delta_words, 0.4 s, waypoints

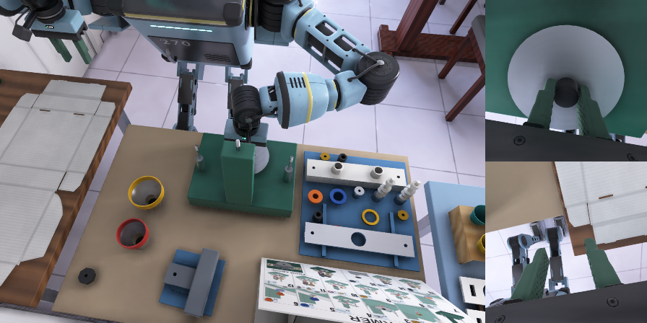R -427 548 634, 0 100 1, -99 0 14, 43. L 4 774 487, 0 100 0, -99 0 14, 25. Base. Camera 871, -1 86 51, 100 1 0

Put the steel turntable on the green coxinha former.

R down 1 tipnear 1 L down 10 tipaway 0 close 25 B500500500
